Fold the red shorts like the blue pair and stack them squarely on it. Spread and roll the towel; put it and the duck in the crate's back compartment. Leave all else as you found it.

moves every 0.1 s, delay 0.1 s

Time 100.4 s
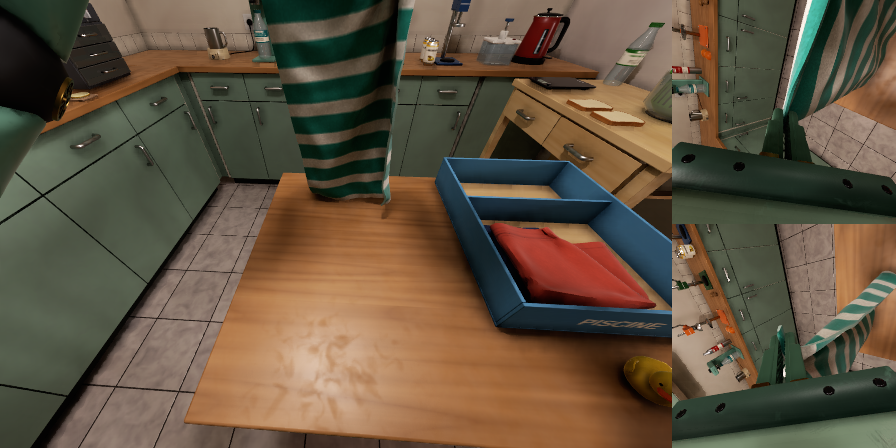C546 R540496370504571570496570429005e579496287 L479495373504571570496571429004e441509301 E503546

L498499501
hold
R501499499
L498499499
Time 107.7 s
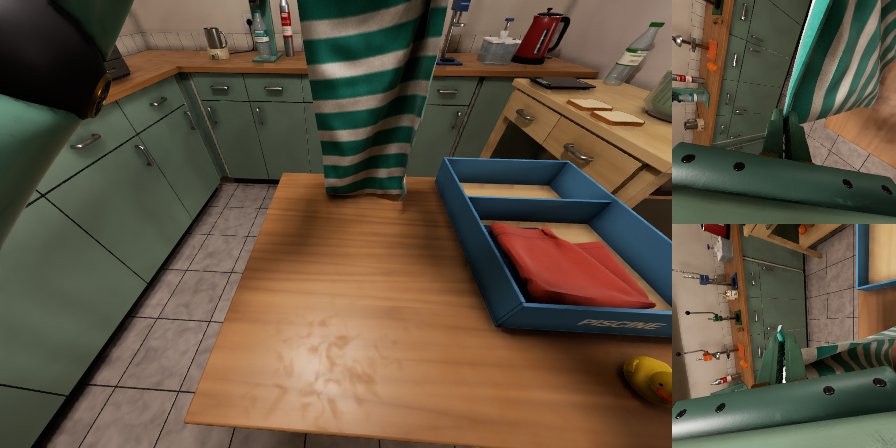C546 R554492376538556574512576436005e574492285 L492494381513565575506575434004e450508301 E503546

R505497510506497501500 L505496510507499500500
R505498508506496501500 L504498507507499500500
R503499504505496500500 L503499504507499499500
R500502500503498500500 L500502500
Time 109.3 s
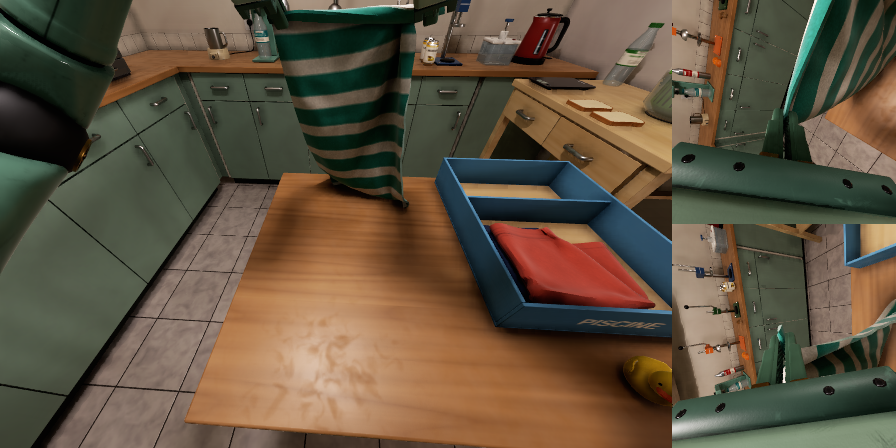C546 R540508369534555576507579439005e579494286 L479509373513563577506577436004e428524304 E503546

R481511481498503503500 L479511481497500501500
R485511480498503503500 L483511481497500501500
R489511480498502503500 L487511481497500501500
R494512480498502503500 L492512480497500501500
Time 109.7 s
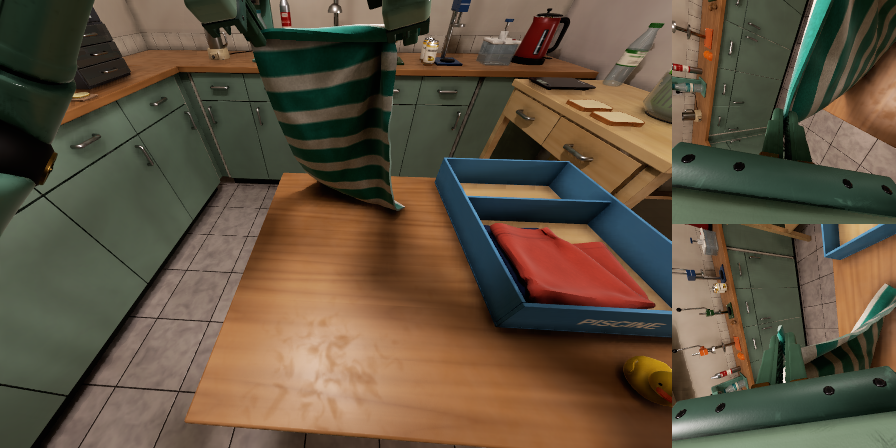C546 R534513361534559573502578437005e577493285 L473514365512565575505575434004e418527302 E503546

R497513479498503504500 L495513480497500501500
R499514478497503504500 L496514479496500501500
R499514478497503504500 L496515478496500501500
R499515478497503504500 L496515478496500502500
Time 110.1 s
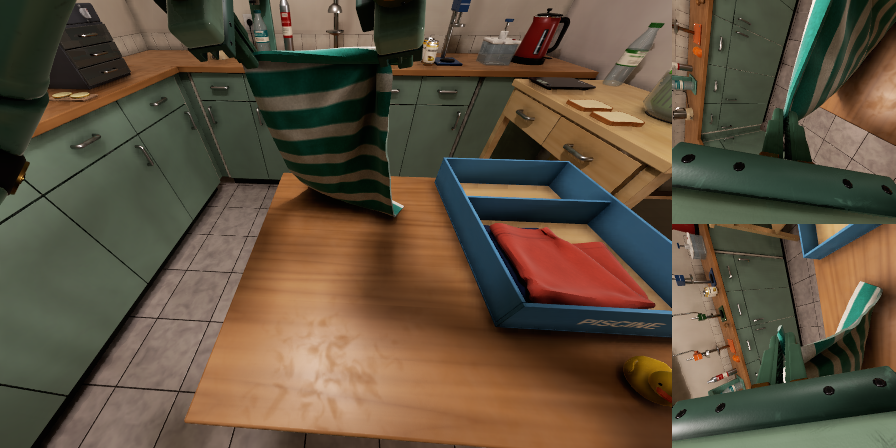C546 R532519353533563570496576435005e580493285 L471520357512569572504572431004e412528299 E503546

R498516477497503504500 L496516478496500502500
R499516477497503504500 L497516477496500501500
R499516476497503504500 L497516477496500501500
R499517476497503504500 L497517476496500502500
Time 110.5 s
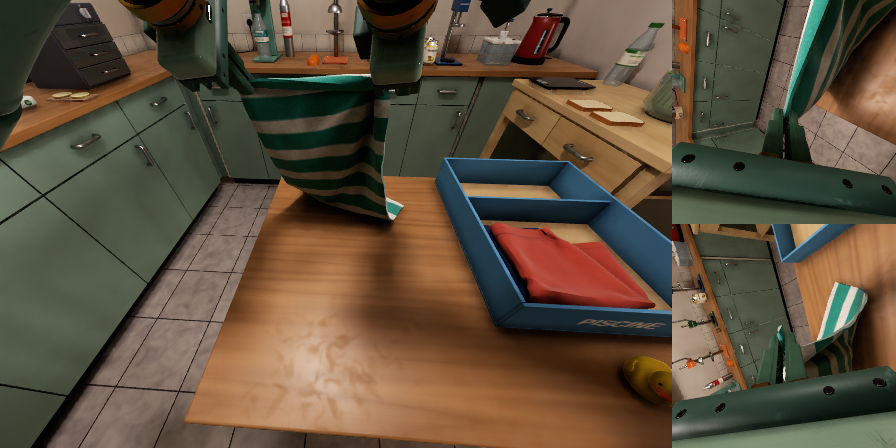C546 R531526343532567567489573432005e583494285 L470527348511572569503569427004e406528296 E503546

R500518476497503504500 L497517476496500502500
R500518477497503504500 L497517477496500501500e490502494
R500518477497503504500 L497517478496501501500e491502494
R500518477497503505500 L497518478495501502500e493501495
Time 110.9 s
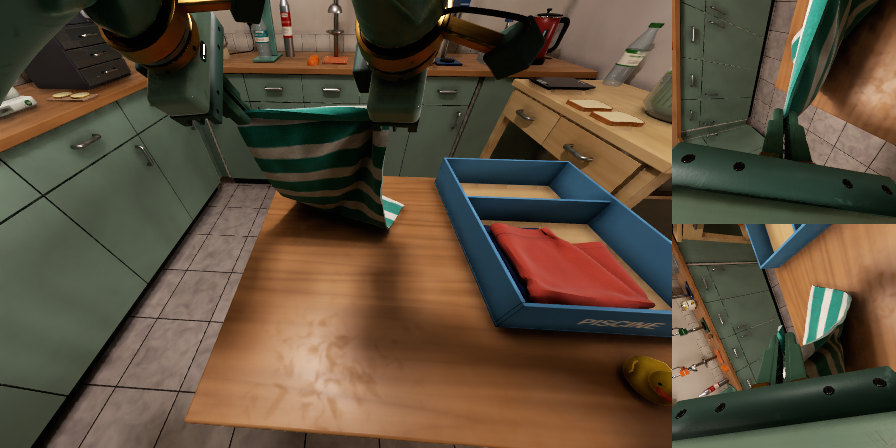C546 R530534334530571564483570431005e585496286 L469535338511575565502565424004e402529293 E503546

R501518477496504505500 L498518477495500502500
R502519477495504505500 L499519477495500502500
R502519477495503505500 L499519478495500502500
R503519477495503505500 L500519478494500502500
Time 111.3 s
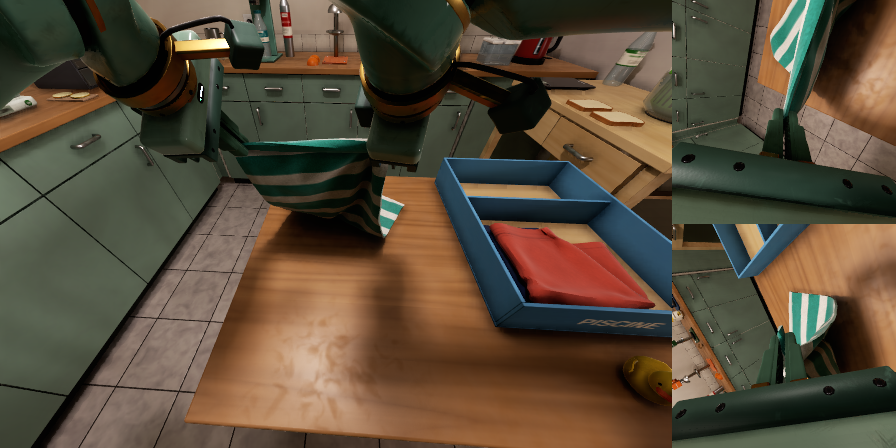C546 R530542325527576559475564428005e588500288 L469543329510579560500560420004e399529291 E503546

R504520477495503505500 L501519478494500502500
R505521477495503505500 L502520477495500502500
R505521477495503505500 L502521477495500502500
R506521477496504505500 L502521477494500502500
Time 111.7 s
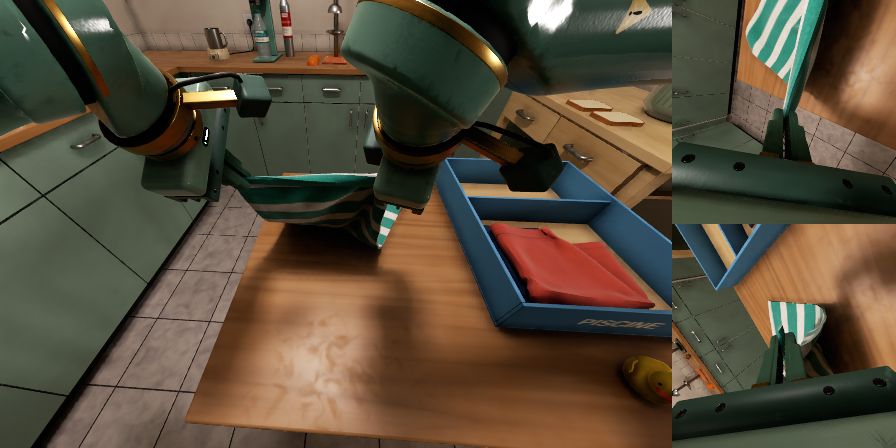C546 R531551315522582553468558425005e591506290 L471552320509583555499555416004e398529291 E503546

R506521477496504505500 L503521477494500502500
R506522477495503505500 L503521477495500502500
R506521478495503504500 L503520479495500502500e505503504
R505513485497502503500 L502513486
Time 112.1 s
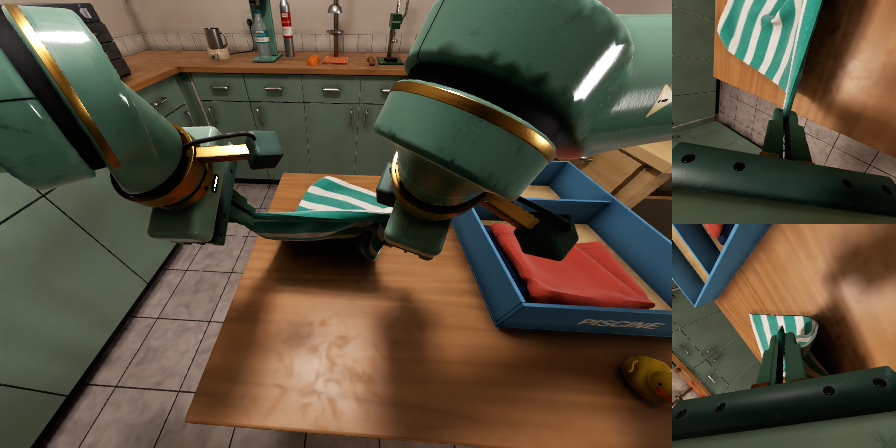C546 R533560306518586548461551423005e594513292 L473561311507587549498549413004e399530292 E503546

L500505495498500501500
R502500498499501500500
hold
hold
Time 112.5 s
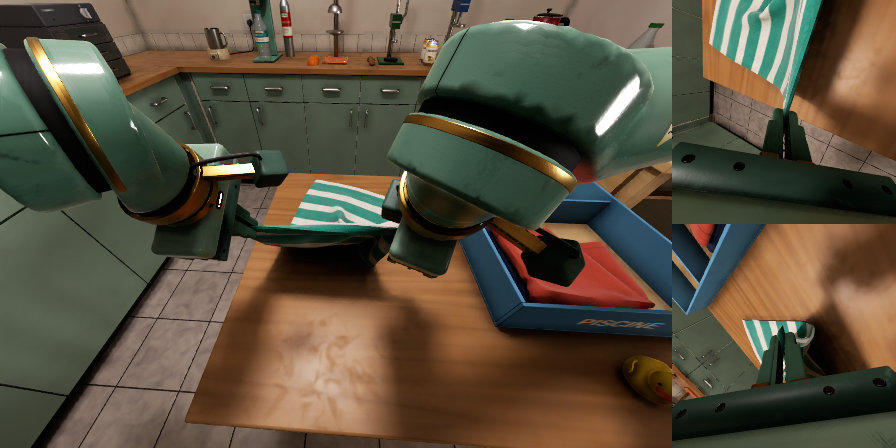C546 R534561305517587547460550423005e595515292 L473562309507588547497548412004e400530292 E503546

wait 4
R502500501 L499500501 B499501500
R502500503 L499500502 B498501500
R502499504 L499499504 B496501500
R503499505 L500499506 B494501500
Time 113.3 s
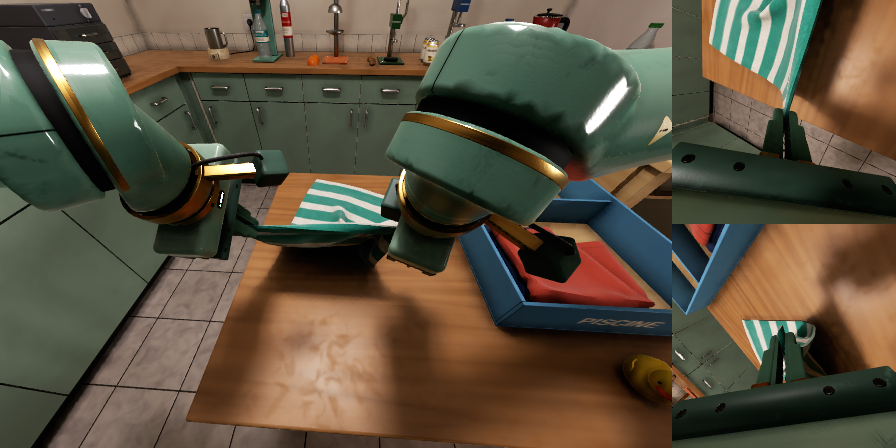C546 R534561306518587547460550423005e595515292 L473562310507588547497547412004e400531292 E503546

R504499507 L501499507 B492501499
R504499509 L501499509 B490501499
R504499510 L501499511 B489502500
R503499511 L501499512 B488503500
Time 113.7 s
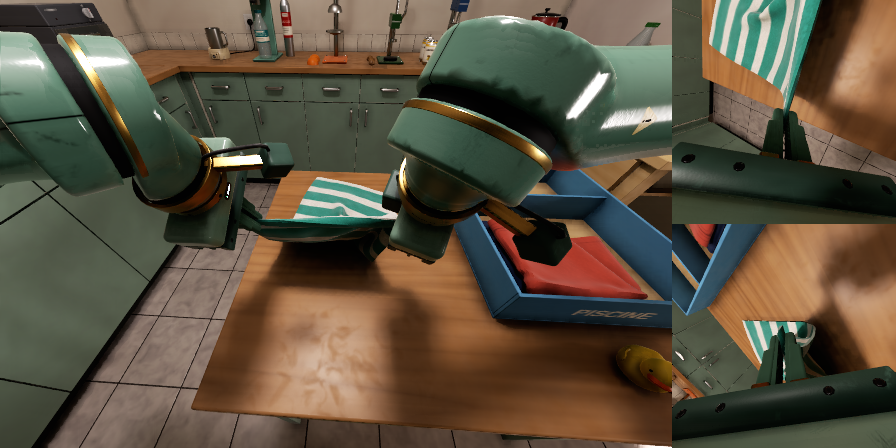C546 R535561310518587547460550423005e597515292 L474562314507588547497547412004e401532293 E503546

R503500513 L501500514 B487503499
R504500514 L502500515 B485502499
R505499515500500500500 L503499515 B484502499
R505498516 L502498515500499501500 B484503499
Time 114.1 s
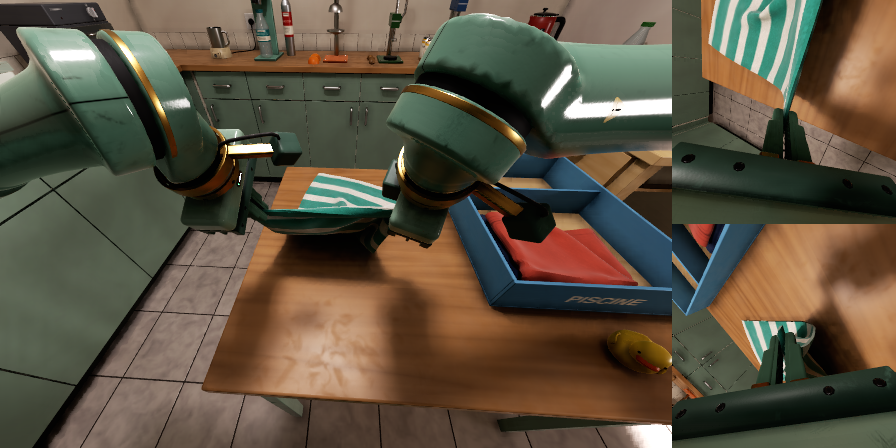C546 R536561316518587546460549423005e598516291 L475562320507588547497547412004e402534294 E503546

R504499516 L502499516 B484503500
R504500517 L502500517 B484503500
R505499517 L503500516 B483503499
R505499516 L502499516e506508504 B483503499
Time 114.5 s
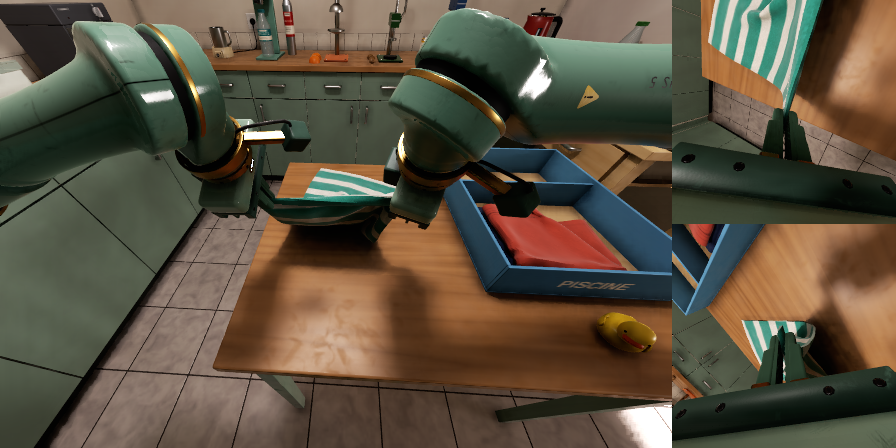C546 R537561323518587546460549423005e599518291 L476562327506588547497547412004e405536296 E503546

R504499515500500500500 L502499516e506507504 B484503499
R504499515 L502499515500499500500e506506504 B485503499
R504500515 L502500515 B486503500
R504499513 L502499513 B487502500
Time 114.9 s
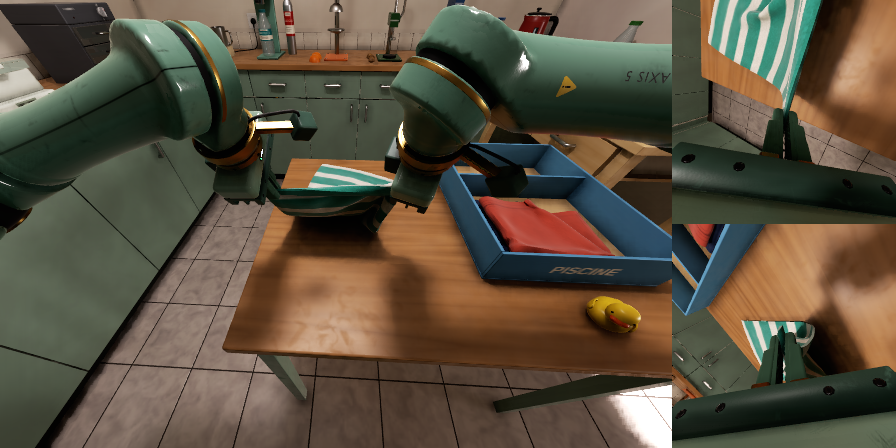C546 R538561329518587546460549423005e600519291 L477562333506588547498547412004e407539298 E503546

R503499512 L501499513 B488502499
R504499511 L501499511 B489502499
R503499510 L501499510 B490502500
R502499508 L501499508 B492501500
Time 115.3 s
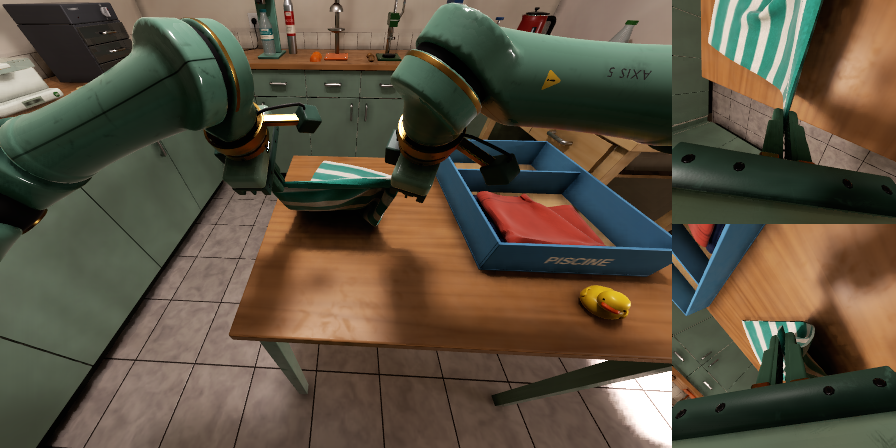C546 R539561334518587546460549423005e600519291 L478562338506588547498547412004e409540299 E503546

R502499506 L500499506 B494501500
R503499504 L500500504 B496501500
R502499502 L499500503 B497501500
R501499501
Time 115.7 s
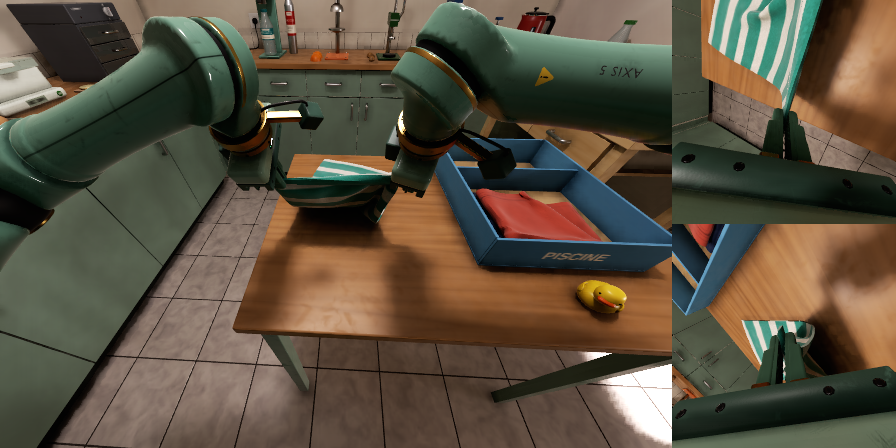C546 R540561336518587547460550423005e600519292 L479562340506588547498547412004e410540299 E503546

L500499500
hold
hold
hold
R500505487499500501500 L500504489499500501500
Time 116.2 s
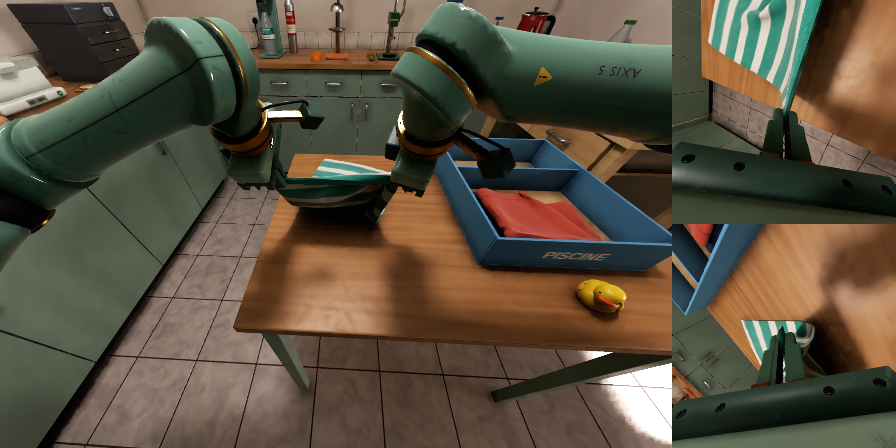C546 R539561336518587547460550423005e599519292 L479562340506588547498547412004e410540299 E503546

R501511476498500502500 L501509479498500501500
R502513471497501503500 L501511475497500502500
R501513472496501503500 L501511476495500502500
R501513473495501502500 L500512477495500502500
